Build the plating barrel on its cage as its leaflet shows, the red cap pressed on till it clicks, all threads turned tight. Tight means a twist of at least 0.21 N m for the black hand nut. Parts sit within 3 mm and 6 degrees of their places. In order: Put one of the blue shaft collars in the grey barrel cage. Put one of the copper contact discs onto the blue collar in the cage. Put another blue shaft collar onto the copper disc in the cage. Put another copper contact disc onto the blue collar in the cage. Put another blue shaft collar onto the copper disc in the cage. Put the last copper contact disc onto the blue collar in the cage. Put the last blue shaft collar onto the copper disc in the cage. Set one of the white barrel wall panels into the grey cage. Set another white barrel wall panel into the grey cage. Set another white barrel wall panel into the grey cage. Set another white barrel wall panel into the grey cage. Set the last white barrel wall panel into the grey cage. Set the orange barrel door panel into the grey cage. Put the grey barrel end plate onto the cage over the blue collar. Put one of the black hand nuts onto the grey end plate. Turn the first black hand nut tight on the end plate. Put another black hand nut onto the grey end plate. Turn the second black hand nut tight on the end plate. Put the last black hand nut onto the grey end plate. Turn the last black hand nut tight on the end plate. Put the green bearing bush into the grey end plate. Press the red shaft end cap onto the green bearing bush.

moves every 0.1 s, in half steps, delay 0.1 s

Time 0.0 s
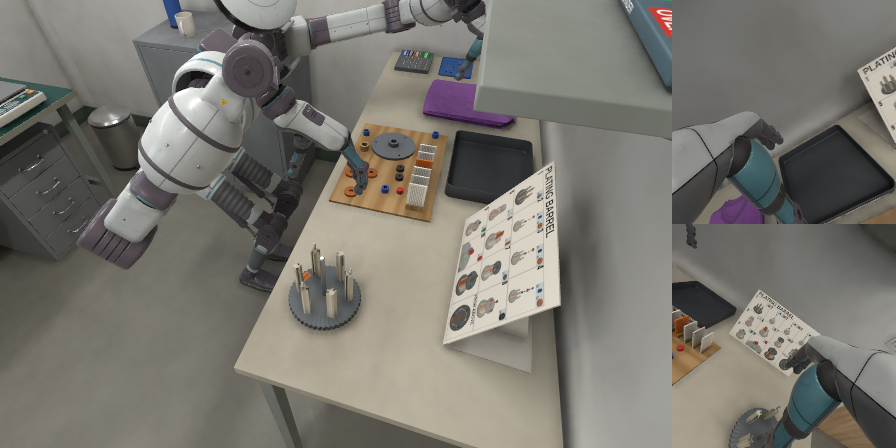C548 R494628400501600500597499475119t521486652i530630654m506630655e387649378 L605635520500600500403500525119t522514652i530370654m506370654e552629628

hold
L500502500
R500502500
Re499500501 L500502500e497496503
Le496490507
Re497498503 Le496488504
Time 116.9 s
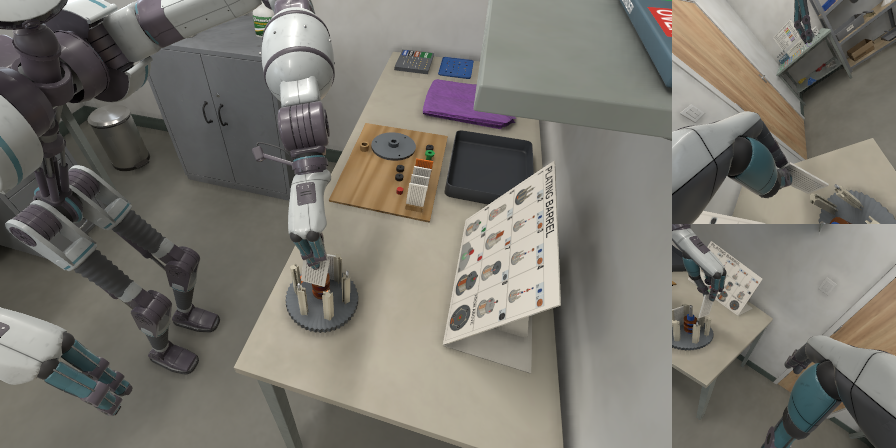C548 R413628297501600500597499475119t521486652i530630654m506630655e302647284 L490650365516598487496514599000t521451653i525434655m509444578e464565504

hold
hold
hold
L499516504494500500500
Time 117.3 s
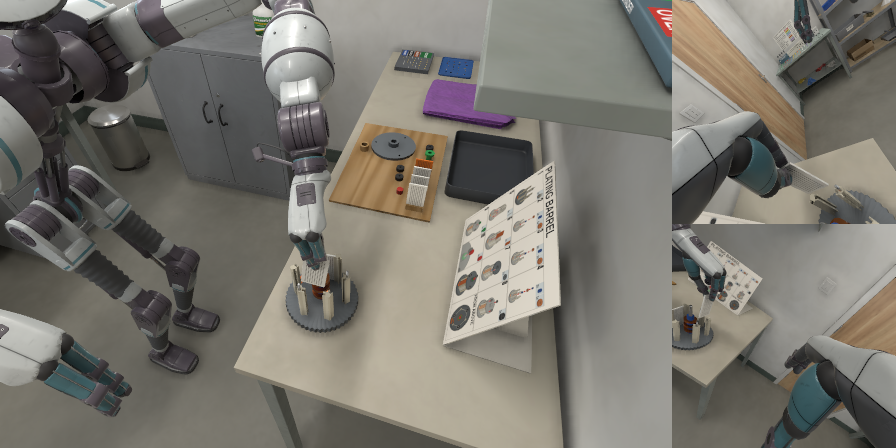C548 R413628297501600500597499475119t521486652i530630654m506630655e302647284 L490651365516598487496514599000t521451653i525434655m509444578e464565504

L497530508492500500500
L497534508
L499524504e501504499
L497518500e501504496
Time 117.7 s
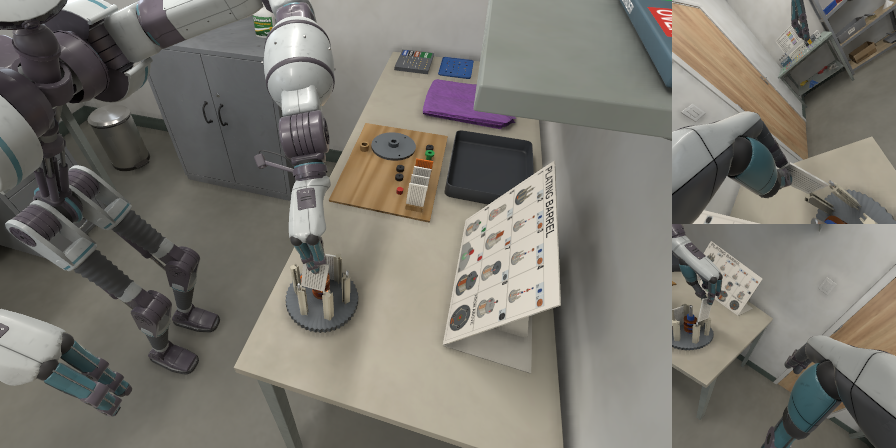C548 R413628297501600500597499475119t521486652i530630654m506630655e302647284 L489657366516597483496518598000t521451653i525434655m509444578e464567505

L499514499e501504496
L504510499e501504496
L508504497
L506504500
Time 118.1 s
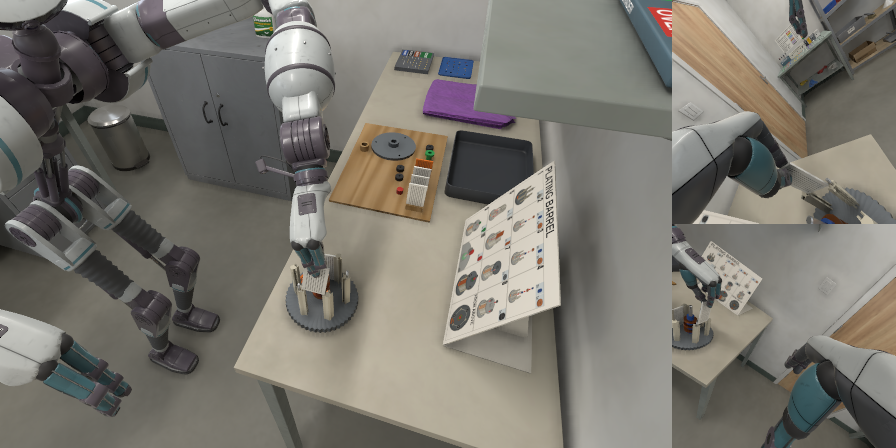C548 R413628297501600500597499475119t521486652i530630654m506630655e302647284 L490659366516597483496518598000t521451653i525434655m509444578e465568504

L503506500499500499500
L496510501499500496500e499494499
L489514503499500490500e499494496
L483520503497500486500e503512508
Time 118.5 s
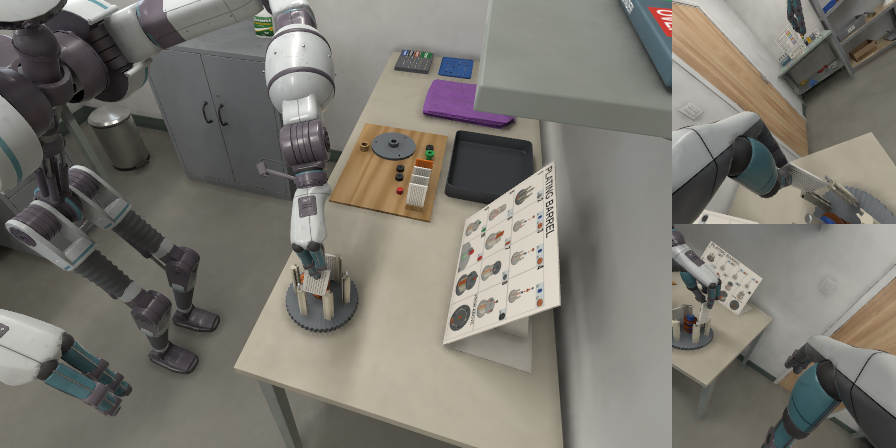C548 R413628297501600500597499475119t521486652i530630654m506630655e302647284 L490661366519597482496519598000t521451653i525434655m509444578e465568504

L480528503496500484500
L486528503497500486500
L492524503499500490500
L496514501
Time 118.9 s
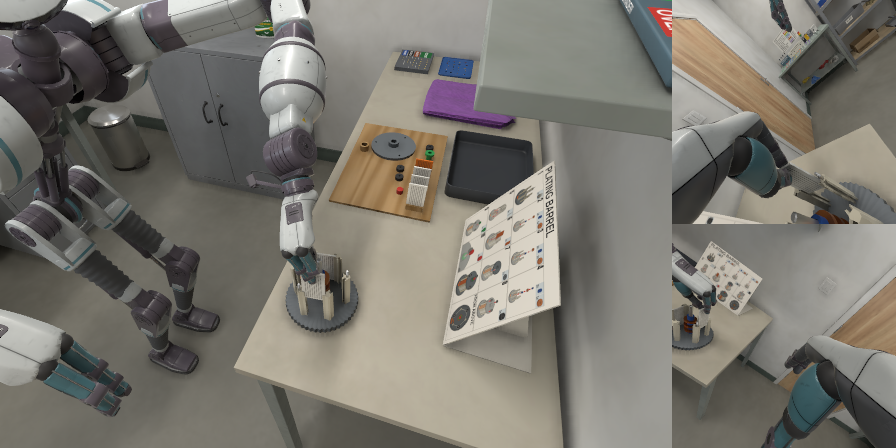C548 R413628297501600500597499475119t521486652i530630654m506630655e302647284 L487666366528594481498521598000t521451653i525434655m509444578e467578508

L497504500499500499500
hold
hold
L500522500
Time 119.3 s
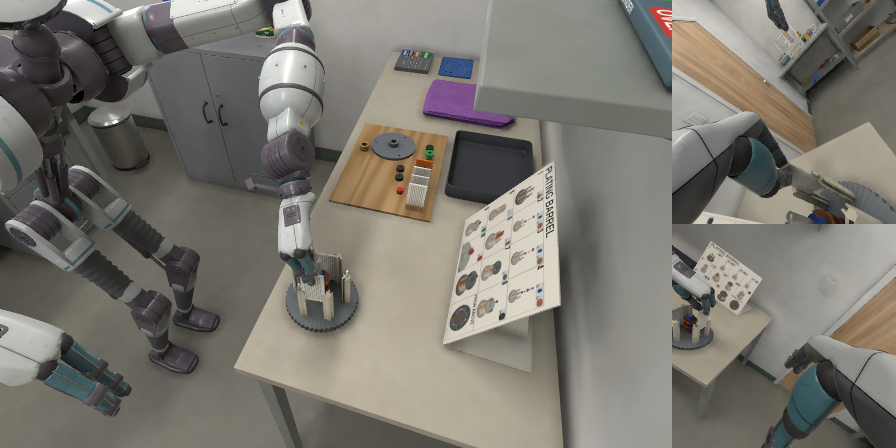C548 R413628297501600500597499475119t521486652i530630654m506630655e302647284 L486667366529594480498521598000t521451653i525434655m509444578e467580509

L500544500
L500560500e508550497
L500562500e507552496
L499558501t508468485
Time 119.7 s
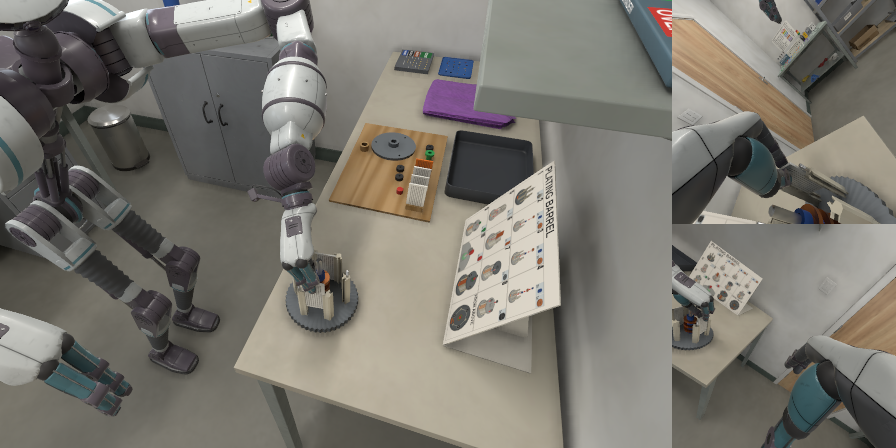C548 R413628297501600500597499475119t521486652i530630654m506630655e302647284 L487678366529594481498521598000t521451653i525434655m509444578e469589508

L499544501t506475490i505526488
L499528501t502491497i502509497
Lt500501500i500499500
hold
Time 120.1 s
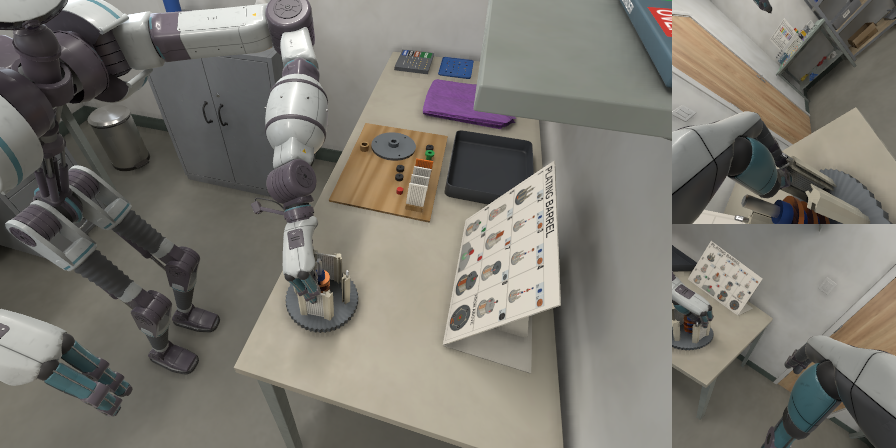C548 R413628297501600500597499475119t521486652i530630654m506630655e302647284 L487684366529594480498521598000t521452653i525432656m509444578e469595508

Lt500501500
Lt501501500i500500499
Lt501503500i500498499
Lt501507500i499493499m500501504
